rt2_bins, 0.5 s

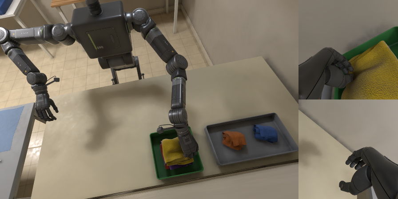R 389 -367 167, 34 4 -94, 93 11 34, 47, tips 15 16 124, 21 78 125, 4 78 125, -13 78 121, -28 80 109. L 700 333 93, 15 4 -99, -96 -23 -16, 4, tips 15 -37 124, 21 -56 125, 4 -56 125, -13 -57 122, -28 -59 110. Base. Camera 824 210 910, -50 -2 -87, 14 99 -10

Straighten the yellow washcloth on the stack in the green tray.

0 128 128 128 128 128 128 131 128 128 128 128 128 128 128 128 128 128 128 128 128 128 128 134 130 128 128 128 128 242 128 128 128 128 128 128 128 128 128 128 128 128 128 128 128 128 128 128
